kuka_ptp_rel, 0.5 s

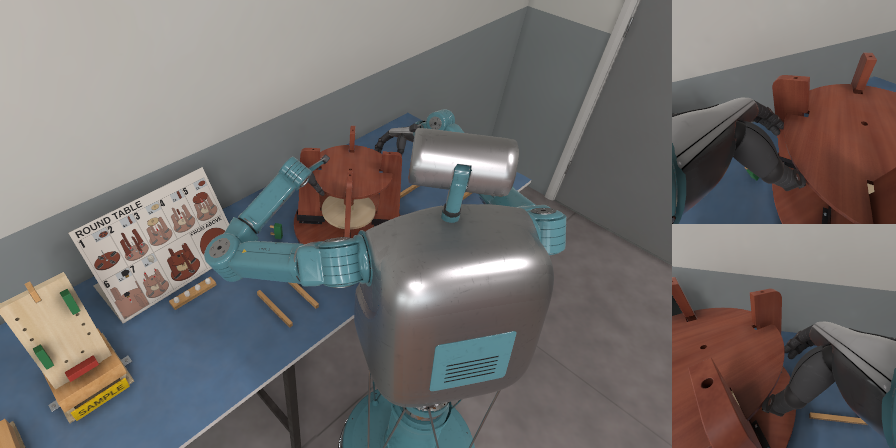R joints 70 12 -32 71 57 -76 29, 645 -38 244, -19 54 -82, 96 26 -5, 76, tips 10 2 123, 19 94 124, 4 92 125. L joints 60 56 -43 120 49 -72 88, 556 215 245, 19 -54 -82, -91 -40 5, 75, tips 10 -2 124, 18 -94 125, 4 -91 125. Torso joints 256. Base. Camera -607 409 1216, 70 -16 -70, -21 -98 2

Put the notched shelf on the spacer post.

R: PTP_REL {A1 -2.01, A2 0.10, A3 -0.20, A4 -0.22, A5 -0.41, A6 1.80, A7 -1.18}
R: GRIP(73.6)
L: PTP_REL {A1 -2.70, A2 0.08, A3 -0.68, A4 -0.37, A5 -2.40, A6 2.53, A7 0.27}
L: GRIP(73.4)
